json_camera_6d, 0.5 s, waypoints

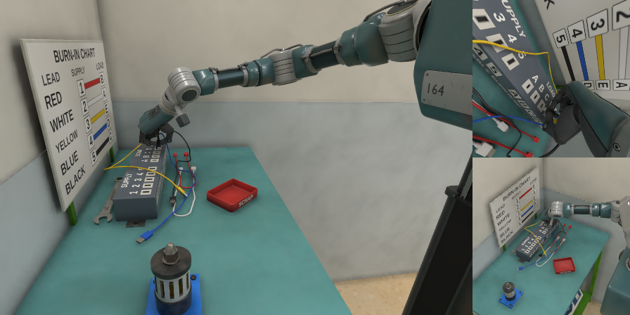R -241 -41 827, -4 60 80, -97 17 -17, 2, tips 19 34 107, 18 56 108, 7 46 62, -10 43 55, -22 42 50. Base. Camera 1194, 4 -92 -39
{"arm": {"position": [-0.241, -0.041, 0.827], "rotation": [0.241, 0.779, -0.579, -0.970, 0.170, -0.175], "gripper": 0.002, "thumb": [0.019, 0.034, 0.107], "index": [0.018, 0.056, 0.108], "middle": [0.007, 0.046, 0.062], "ring": [-0.010, 0.043, 0.055], "little": [-0.022, 0.042, 0.050]}, "base": [0.000, 0.000, 0.000]}

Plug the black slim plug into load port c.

{"arm": {"position": [-0.240, -0.032, 0.828], "rotation": [0.244, 0.780, -0.576, -0.969, 0.176, -0.172], "gripper": 0.000, "thumb": [0.019, 0.043, 0.103], "index": [0.020, 0.048, 0.103], "middle": [0.007, 0.046, 0.062], "ring": [-0.011, 0.042, 0.056], "little": [-0.022, 0.042, 0.051]}, "base": [0.000, 0.000, 0.000]}
